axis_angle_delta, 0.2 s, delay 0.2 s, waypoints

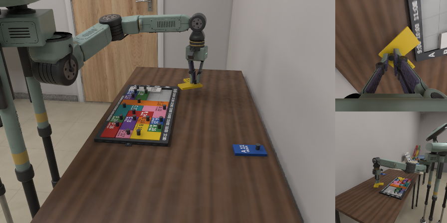R 762 218 84, 1 0 -100, -84 54 -1, 12. Base. Camera 452 -954 517, 14 89 -44, 99 -15 1

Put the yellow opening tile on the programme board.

position: -8.9 0.1 -0.3; rotation: -0.01 0.03 -1.00 16.7; gripper: 0.0
base: 0.0 0.0 0.0
